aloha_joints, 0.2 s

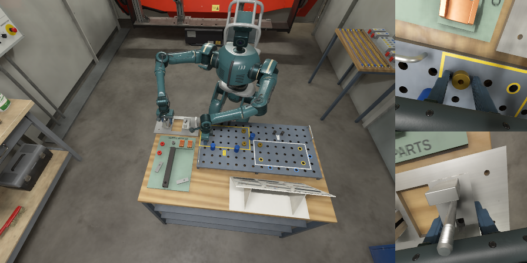R joints 104 46 -122 86 -79 69 13, 516 -294 854, 1 0 -100, 38 -93 0, 45. L joints 94 9 -106 67 -80 78 -11, 536 20 869, 0 0 -100, -93 -38 0, 40. Torso joints 348. Base. Camera 1129 314 1915, -49 -29 -82, -48 88 -3
[1.639, 0.149, -1.845, 1.173, -1.405, 1.357, -0.188, 0.36, 1.807, 0.805, -2.126, 1.502, -1.372, 1.199, 0.228, 0.41, 0.348, 0.000, 0.000, 0.000]

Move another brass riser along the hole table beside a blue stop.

[1.659, 0.157, -1.835, 1.184, -1.394, 1.376, -0.187, 0.36, 1.810, 0.803, -2.126, 1.501, -1.369, 1.207, 0.228, 0.32, 0.348, 0.000, 0.000, 0.000]
